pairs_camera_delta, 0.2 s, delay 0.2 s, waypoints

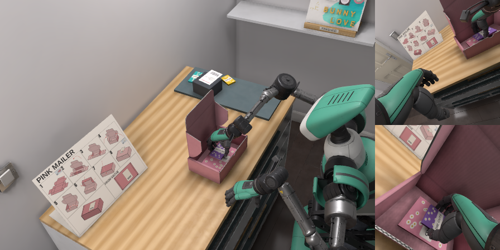R 140 118 1697, 8 72 69, -86 -30 41, 52, tips 15 13 124, 21 80 125, 5 80 125, -13 77 121, -27 77 109. L 205 276 1368, 8 72 69, 93 20 -32, 77, tips 15 -1 125, 21 -93 126, 4 -93 125, -12 -93 121, -28 -95 107. Base. Camera 2173, -8 -72 -69

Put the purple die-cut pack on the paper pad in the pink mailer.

R: position x=+2 y=+18 z=+17 rotation rx=+0.0 ry=-0.6 rz=-0.5 grip=-14 thumb thumb_x=+0 thumb_y=+3 thumb_z=+0 index index_x=+0 index_y=-2 index_z=+0 middle middle_x=+0 middle_y=-1 middle_z=+0 ring ring_x=+0 ring_y=+0 ring_z=+1 little little_x=+0 little_y=+0 little_z=+0 | L: position x=+0 y=+1 z=+1 rotation rx=+0.2 ry=+0.6 rz=+0.4 thumb thumb_x=+0 thumb_y=+0 thumb_z=+0 index index_x=-1 index_y=+1 index_z=+0 middle middle_x=+0 middle_y=+1 middle_z=+0 ring ring_x=+0 ring_y=+0 ring_z=+0 little little_x=+0 little_y=+0 little_z=+0 | base forward=-1 left=+0 turn_left=+0.0
